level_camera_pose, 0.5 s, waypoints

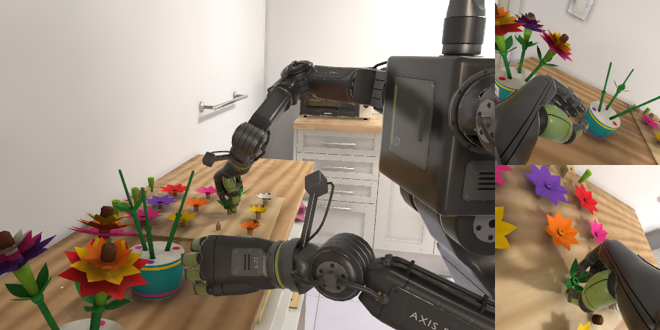R -42 389 1159, 12 99 8, -56 0 83, 10, tips 15 29 124, 15 63 125, 7 43 73, -10 40 65, -22 39 58. L -52 289 643, -36 40 84, 93 16 32, 11, tips 15 -34 124, 21 -60 125, 4 -60 125, -12 -60 122, -28 -62 109. Base. Camera 419, 0 23 97, 100 -1 0
R490597540512599508444500583010t500500500i500500500m500500500r500500500l500500500 L487572411464540584593516532011t500500500i500500500m500500500r500500500l500500500 B500500500

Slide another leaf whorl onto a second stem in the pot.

R484590533513599511437500578008t500501500i500499500m500500498r500500498l500501498
